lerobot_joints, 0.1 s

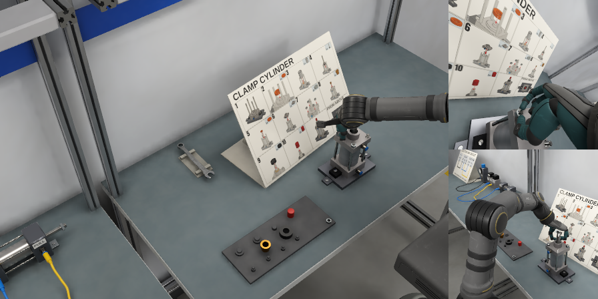R joints -12 10 16 101 -43 64 90, 484 105 139, 0 0 -100, 71 -71 0, 3, tips 11 27 91, 18 48 92, 6 37 61. Torso joints 511. Base. Camera -191 990 1220, 56 -40 -72, -61 -79 -3
{"j1.pos": -11.8, "j2.pos": 10.2, "j3.pos": 16.2, "j4.pos": 100.5, "j5.pos": -42.6, "j6.pos": 64.2, "j7.pos": 89.9, "grip.pos": 3, "thumb_x.pos": 11.1, "thumb_y.pos": 27.2, "thumb_z.pos": 90.6, "index_x.pos": 17.7, "index_y.pos": 48.4, "index_z.pos": 91.9, "middle_x.pos": 5.6, "middle_y.pos": 36.8, "middle_z.pos": 61.1, "t1.pos": 510.9, "forward.pos": 0.0, "left.pos": 0.0, "turn_left.pos": 0.0}

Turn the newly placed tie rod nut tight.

{"j1.pos": -11.8, "j2.pos": 10.3, "j3.pos": 16.2, "j4.pos": 100.4, "j5.pos": -42.7, "j6.pos": 64.3, "j7.pos": 90.0, "grip.pos": 8, "thumb_x.pos": 11.1, "thumb_y.pos": 24.2, "thumb_z.pos": 90.6, "index_x.pos": 18.7, "index_y.pos": 52.4, "index_z.pos": 91.9, "middle_x.pos": 5.6, "middle_y.pos": 36.8, "middle_z.pos": 61.2, "t1.pos": 510.8, "forward.pos": -0.1, "left.pos": -0.1, "turn_left.pos": 0.0}
